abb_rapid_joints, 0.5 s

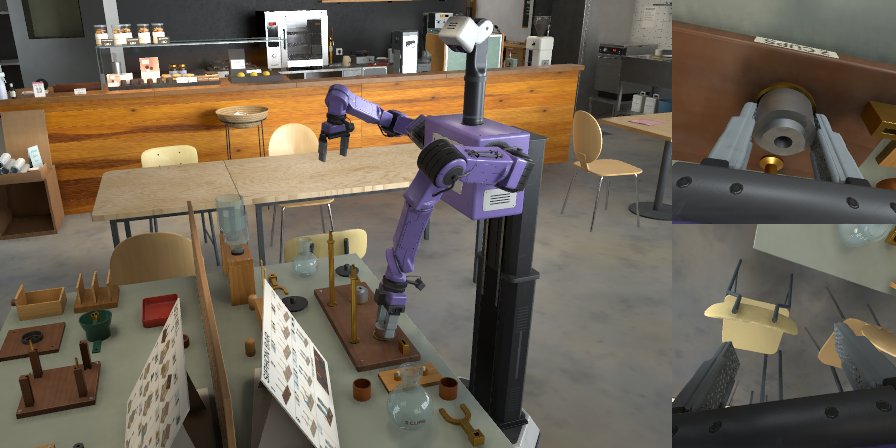R joints 143 98 62 127 29 150 -150, 360 -422 390, 7 -13 -99, 89 45 0, 94. L joints 111 23 19 117 -117 -32 116, 410 208 45, 20 0 -98, 2 100 0, 53. Torso joints 823. Base. Camera 959 1553 917, -27 -89 -36, -95 30 -2
T_ROB_R: MoveAbsJ [142.6,97.5,61.9,126.8,28.9,150.2,-149.5], vmax, fine, tool0;
T_ROB_R: g_MoveTo 94.0;
T_ROB_L: MoveAbsJ [111.4,23.4,19.0,117.0,-117.1,-32.3,116.1], vmax, fine, tool0;
T_ROB_L: g_MoveTo 52.7;
Set_torso [823.2];
Set_base [0.0,0.0,0.0];

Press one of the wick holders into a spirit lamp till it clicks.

T_ROB_R: MoveAbsJ [142.5,97.6,62.0,126.9,28.7,150.4,-149.7], vmax, fine, tool0;
T_ROB_L: MoveAbsJ [116.6,22.9,17.9,120.3,-113.7,-31.5,114.2], vmax, fine, tool0;
T_ROB_L: g_MoveTo 67.7;
